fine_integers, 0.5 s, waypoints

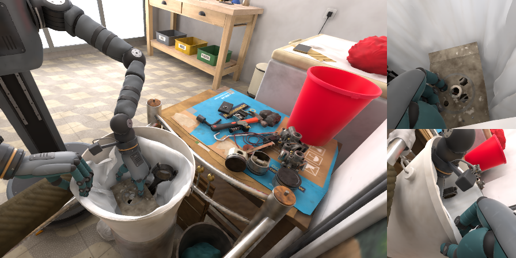R 510 5 656, 38 15 -91, 12 97 21, 0, tips 16 37 125, 22 52 126, 4 50 125, -13 49 122, -28 50 109. L 495 127 514, -17 -25 -95, -95 -20 23, 55, tips 15 1 124, 15 -95 125, 6 -44 74, -10 -41 62, -22 -39 57. Camera 847 -25 1085, -47 61 -64, 72 68 12
50988,513,65558,2180,27399,2607,0,1550,3690,12462,2179,5181,12613,417,5025,12537,-1317,4932,12245,-2754,4961,10894,49538,12698,51364,22243,-17550,307,5522,1546,73,12445,1479,-9546,12499,634,-4352,7359,-985,-4091,6224,-2191,-3943,5670

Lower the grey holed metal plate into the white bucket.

50996,498,65583,2203,27456,2622,0,1911,7167,10721,1851,2973,11580,487,4048,11980,-1248,4742,12156,-2772,4941,10908,49538,12664,52230,22237,-17563,314,5364,1478,53,12445,1493,-9378,12600,653,-4358,7412,-984,-4088,6563,-2080,-3948,5887
